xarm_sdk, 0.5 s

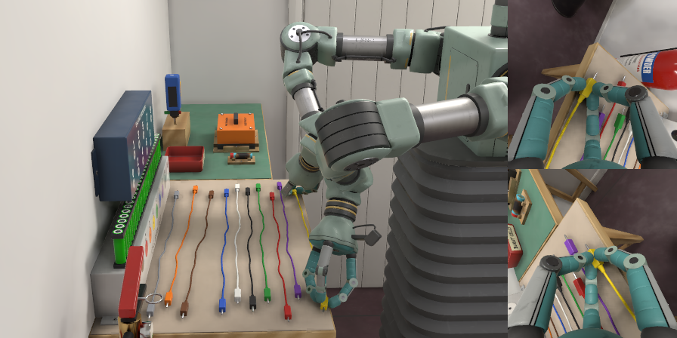R 416 -228 17, 19 -65 -74, -21 71 -67, 5, tips 0 -7 143, 12 4 145, -11 4 145. L 406 265 16, 26 61 -75, 31 68 66, 8, tips 0 9 143, 17 -9 146, -8 -4 142. Base. Camera 549 1194 635, -2 -93 -37, -100 2 0
right.set_servo_cartesian([415.6, -228.0, 16.5, -137.7, -0.1, -163.5])
right.set_gripper_position(31)
right.move_thumb(0.0, -6.9, 143.3)
right.move_index(12.2, 4.1, 145.0)
right.move_middle(-11.3, 4.3, 144.8)
left.set_servo_cartesian([406.3, 264.8, 16.1, 138.5, -0.5, 155.9])
left.set_gripper_position(49)
left.move_thumb(0.0, 8.7, 142.8)
left.move_index(17.1, -8.5, 145.7)
left.move_middle(-7.7, -3.7, 142.2)
base.move(0.0, 0.0, 0.0)

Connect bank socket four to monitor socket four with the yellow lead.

right.set_servo_cartesian([415.4, -220.7, 33.3, -137.7, -0.1, -163.5])
right.set_gripper_position(0)
right.move_thumb(0.0, -3.9, 142.3)
right.move_index(-1.9, 0.9, 138.0)
right.move_middle(0.7, 0.2, 138.0)
left.set_servo_cartesian([409.2, 259.5, 32.8, 138.2, 0.0, 155.7])
left.set_gripper_position(0)
left.move_thumb(0.0, 8.6, 143.8)
left.move_index(7.5, -5.5, 143.1)
left.move_middle(-5.0, -3.9, 141.5)
base.move(0.0, 0.1, 0.0)
